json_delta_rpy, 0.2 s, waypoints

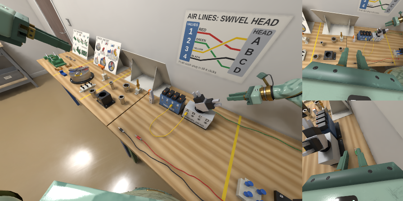R 598 -373 1045, 44 60 -67, 80 -60 -1, 26. L 427 327 1332, 58 -49 -65, -65 -76 -1, 26. Base. Camera 127 11 1434, 70 10 -71, 14 -99 0

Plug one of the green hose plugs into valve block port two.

{"right": {"position": {"x": 1.3, "y": 1.0, "z": -47.8}, "rotation": {"roll": -0.1, "pitch": -0.1, "yaw": -0.1}}, "base": {"forward": 0.3, "left": 0.0, "turn_left": 0.0}}
